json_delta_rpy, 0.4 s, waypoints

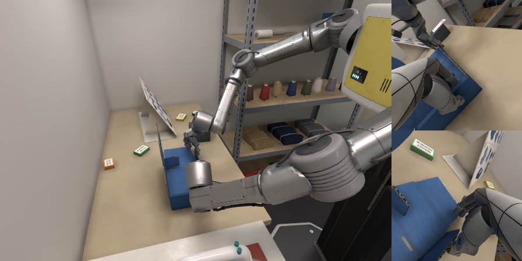R 652 -304 49, -13 0 -99, 48 -88 -6, 65, tips 12 10 134, 25 91 136, 7 91 135, -11 91 132. L 645 8 53, 7 0 -100, 6 100 0, 3, tips 17 -39 134, 25 -60 136, 6 -57 135, -12 -55 130. Base. Camera 691 599 700, -5 -86 -51, -100 6 0

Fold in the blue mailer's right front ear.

{"right": {"position": {"x": 23.9, "y": 43.2, "z": 2.0}, "rotation": {"roll": -1.2, "pitch": -2.2, "yaw": -9.2}, "grip": 0.62, "thumb": {"thumb_x": 0.0, "thumb_y": 2.0, "thumb_z": 1.0}, "index": {"index_x": 0.0, "index_y": 0.2, "index_z": 0.0}, "middle": {"middle_x": 0.0, "middle_y": -0.7, "middle_z": -0.1}, "ring": {"ring_x": 0.0, "ring_y": -0.7, "ring_z": 0.0}}, "left": {"position": {"x": -1.2, "y": 1.1, "z": -4.3}, "rotation": {"roll": 0.4, "pitch": 0.1, "yaw": -6.4}, "grip": 0.00, "thumb": {"thumb_x": -5.0, "thumb_y": -36.8, "thumb_z": -18.8}, "index": {"index_x": -5.1, "index_y": 25.2, "index_z": -12.2}, "middle": {"middle_x": -0.3, "middle_y": 5.7, "middle_z": -2.8}, "ring": {"ring_x": 0.1, "ring_y": 2.9, "ring_z": -0.4}}, "base": {"forward": 0.0, "left": 0.1, "turn_left": 0.0}}
